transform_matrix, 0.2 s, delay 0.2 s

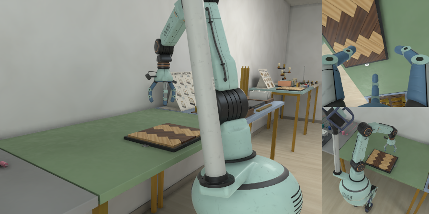R 349 -190 953, -1 0 -100, 71 -70 -1, 100, tips 0 -58 147, 50 29 147, -50 29 147. Base. Camera -373 793 1130, 59 -79 -17, -80 -60 2
matrix: 0.700 0.715 -0.008 0.349 0.715 -0.700 0.004 -0.190 -0.003 -0.008 -1.000 0.953; gripper: 0.100; thumb: 0.000 -0.058 0.147; index: 0.050 0.029 0.147; middle: -0.050 0.029 0.147
base: 0.000 0.000 0.000

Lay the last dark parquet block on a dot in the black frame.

matrix: 0.700 0.714 0.001 0.348 0.714 -0.700 -0.001 -0.187 0.001 0.001 -1.000 0.953; gripper: 0.101; index: 0.051 0.029 0.147; middle: -0.051 0.029 0.147
